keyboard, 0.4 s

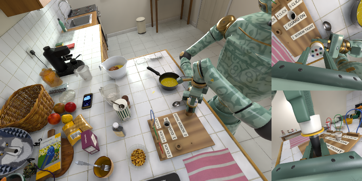R 217 661 383, -37 0 -93, -93 0 37, 23. L 222 577 397, 0 100 -1, 48 1 87, 47. Base. Camera 736, -12 75 65, 99 16 0

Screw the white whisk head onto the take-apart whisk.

R> x23 L> r1 e48 x10
